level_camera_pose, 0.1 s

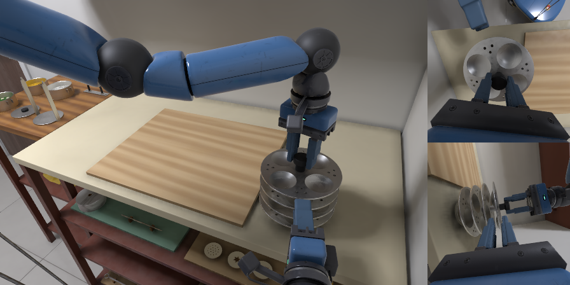R 136 420 367, 20 -1 98, 0 -100 -1, 17. L 160 385 481, 0 100 0, -76 0 65, 32. Base. Camera 550, -4 57 82, 100 7 0
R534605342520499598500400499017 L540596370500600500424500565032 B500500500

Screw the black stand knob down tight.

L540596370500600500460500592000
